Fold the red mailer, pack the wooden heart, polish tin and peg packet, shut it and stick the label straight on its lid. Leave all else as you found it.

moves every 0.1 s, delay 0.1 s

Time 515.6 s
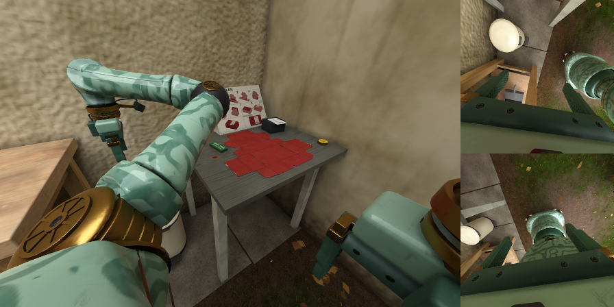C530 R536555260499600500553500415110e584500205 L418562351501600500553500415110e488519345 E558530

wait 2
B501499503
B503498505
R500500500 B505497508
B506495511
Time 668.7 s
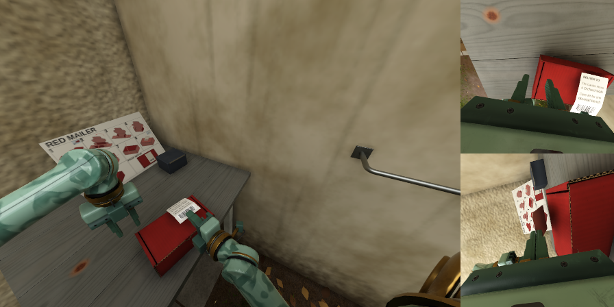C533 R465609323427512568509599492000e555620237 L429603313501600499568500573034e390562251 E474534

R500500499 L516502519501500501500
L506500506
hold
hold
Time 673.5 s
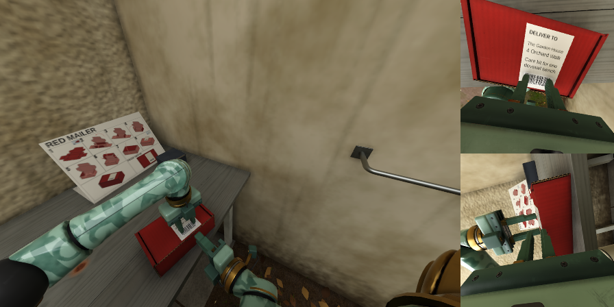C533 R474618310427512567509599492015e568615225 L465618322500600500568500573034e418571267 E474534

hold
hold
hold
hold
L499486498
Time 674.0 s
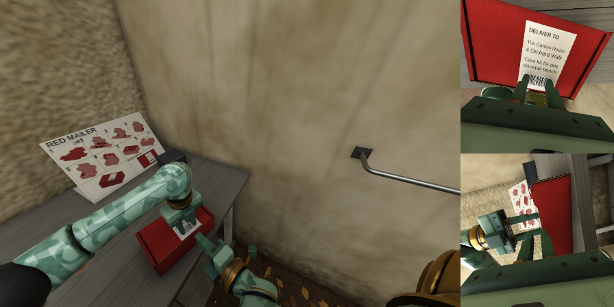C533 R474618310427512567509599492015e568615225 L466619322500600501568500573034e418573267 E474534

R501498502 L495471496
R506486512 L483465487
R512474524 L471472477
R513469534499501499500e507510540 L463479472e459488480
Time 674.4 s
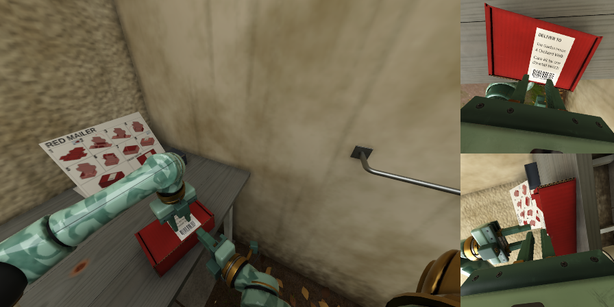C533 R476614314427512567509599492015e568616227 L461609318500600501568500573034e413567267 E474534

R511469541498501497505e502511550 L461483470e459491475
R508471547496500496500e495509558 L460484468e460490472
R505475550496500496509e491505561 L460484468e462488470
R501482552497500496500e489500561 L460484468e465487467
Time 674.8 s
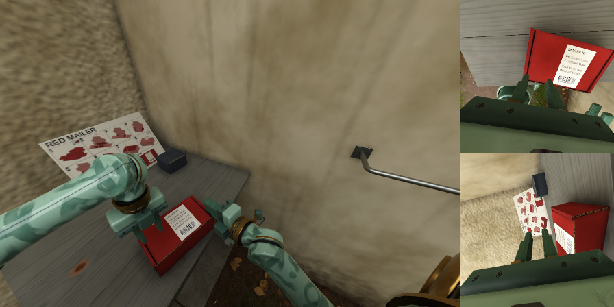C533 R480602332428518567513598488026e570619247 L445602305500600501568499573034e396562256 E474534

R498486554498500497504e489495559 L460484468e467487465
R496490550498500498500e490491552 L464485470e472488466
R496492544498501498500e492490544 L469487473e477490469
R498496527e495493526 L481492484
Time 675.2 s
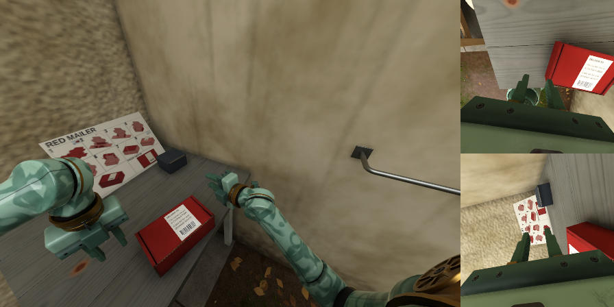C533 R479597354428523566517597484030e565618271 L430596293500600501568499573034e382558242 E474534

R499499510e498498509 L492497494
Re499500500
L500499499
hold
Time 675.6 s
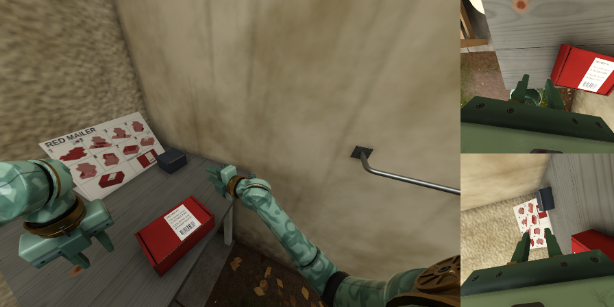C533 R478597359429524566518597483030e564616278 L426595290500600500568500573034e379557237 E474534

hold
R501500499
hold
R500500499
R500500499
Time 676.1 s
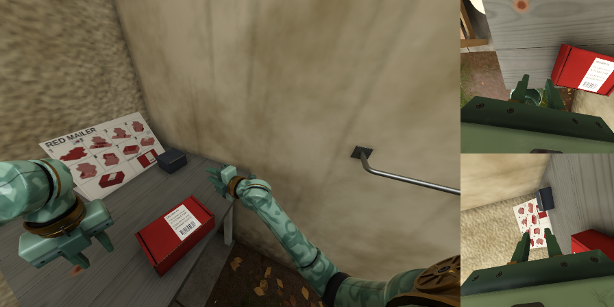C533 R479597359429524566518597483030e564616278 L426595290500600500568500573034e379556237 E474534

hold
hold
hold
hold
